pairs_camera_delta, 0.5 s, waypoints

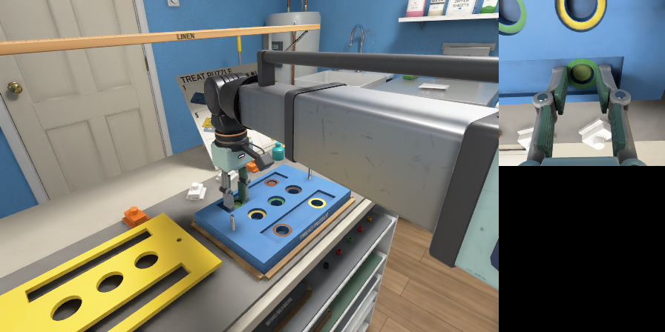R -29 70 600, 4 89 46, -71 35 -61, 31. Camera 387, -4 -89 -46

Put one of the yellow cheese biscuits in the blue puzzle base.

position x=+6 y=-26 z=+6 rotation rx=-0.1 ry=-1.3 rz=-0.7 grip=+3
